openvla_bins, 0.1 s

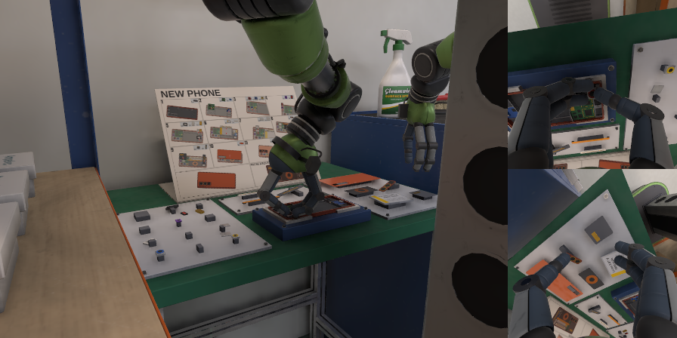R 378 -19 863, 1 97 23, -5 23 -97, 65, tips 0 -42 146, 12 40 147, -12 40 147. L 68 87 692, -3 98 22, -97 2 -26, 3, tips 0 11 130, 12 -7 130, -12 -12 131. Base. Camera 271, -2 -97 -23

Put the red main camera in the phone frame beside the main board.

128 128 128 128 128 128 132 128 128 128 128 128 128 128 128 128 128 128 128 128 128 128 15 128 130 128 128 126 128 128 127 128 128 128 128
